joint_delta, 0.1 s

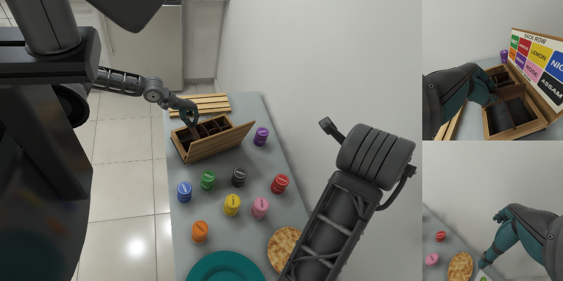R joints 64 7 -35 89 31 -98 30, 630 -19 484, 5 9 -99, 97 25 7, 96, tips 15 -12 123, 21 106 124, 4 106 125, -13 107 122. L joints -54 47 27 116 51 -27 30, 354 476 116, 19 -29 -94, -93 -36 -8, 0, tips 15 -40 124, 24 -54 125, 6 -54 126, -10 -43 56. Torso joints 501. Base. Camera 254 -237 943, 16 60 -79, 98 -15 8

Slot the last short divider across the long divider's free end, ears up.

L507497487492495507498500t503481492i497509496m499510495r500500500 B500500500
